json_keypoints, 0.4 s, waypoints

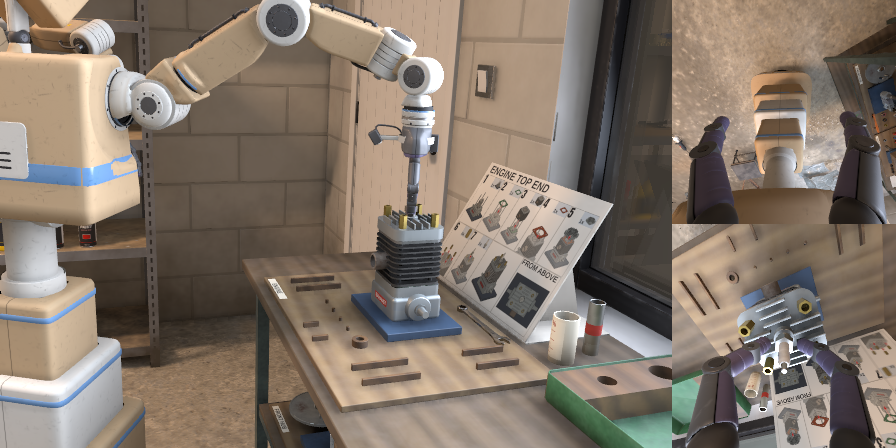R 44 -770 241, 0 0 -100, 100 7 0, 31, tips 0 -24 146, 0 23 147. L 282 -30 212, 0 0 -100, 0 -100 0, 126, tips 0 75 146, 0 -74 147. Base. Camera -1159 -833 529, 95 16 -27, 18 -98 4
{"right": {"points": [44.2, -770.6, 361.0, 19.0, -772.1, 241.0, 69.5, -768.7, 241.1], "thumb": [0.0, -24.0, 145.8], "index": [0.0, 23.2, 146.7]}, "left": {"points": [282.5, -29.9, 332.3, 282.3, -102.7, 212.2, 282.2, 43.4, 212.5], "thumb": [0.0, 74.6, 146.0], "index": [0.0, -74.0, 146.6]}, "base": [0.0, 0.0, 0.000]}

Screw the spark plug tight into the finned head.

{"right": {"points": [44.8, -770.7, 360.0, 23.5, -772.3, 240.1, 65.7, -769.6, 240.0], "thumb": [0.0, -20.0, 145.8], "index": [0.0, 18.2, 146.7]}, "left": {"points": [282.6, -30.0, 332.3, 282.4, -102.9, 212.2, 282.3, 43.2, 212.5]}, "base": [-0.2, 0.1, 0.000]}
